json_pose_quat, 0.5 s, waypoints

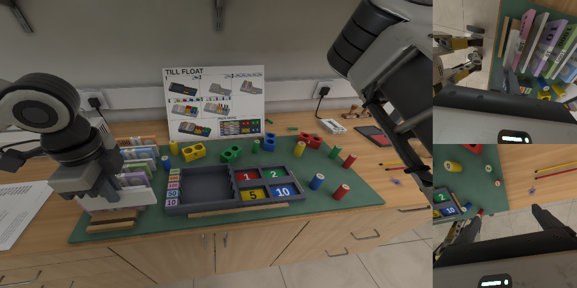R 381 -527 221, 0 0 -100, 0 -100 0, 110. L 337 181 138, 0 0 -100, 100 -1 0, 8. Base. Camera 124 -11 435, 76 -10 -65, -13 -99 0
{"right": {"position": [0.381, -0.527, 0.221], "rotation": [0.000, 1.000, 0.000, 0.000], "gripper": 0.110}, "left": {"position": [0.337, 0.181, 0.138], "rotation": [0.000, -0.712, -0.702, -0.003], "gripper": 0.008}, "base": [0.000, 0.000, 0.000]}

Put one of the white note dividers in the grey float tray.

{"left": {"position": [0.355, 0.012, 0.143], "rotation": [-0.001, -0.712, -0.703, -0.001], "gripper": 0.000}}
